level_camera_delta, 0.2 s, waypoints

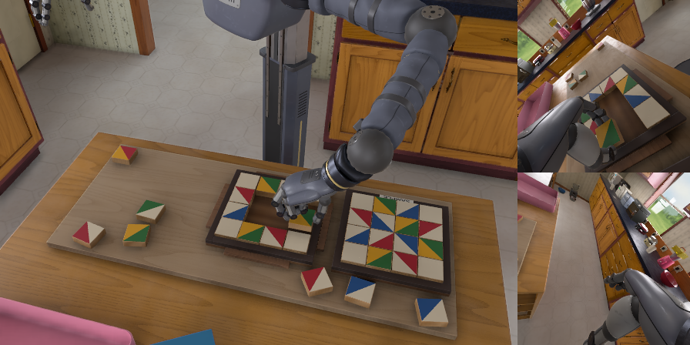R -463 490 1103, 0 100 0, -75 0 -66, 96, tips 15 -12 123, 21 106 124, 4 106 125, -13 107 122, -28 104 102. L 82 691 631, 1 100 0, 96 -1 -26, 40, tips 14 -18 124, 24 -74 125, 7 -74 125, -10 -43 56, -22 -42 51. Base. Camera 754, 0 68 74, 100 0 0

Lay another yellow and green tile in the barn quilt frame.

R500500500 L499508500500501500485t501487498i499505499m499507498r500501501l500500500 B500500500
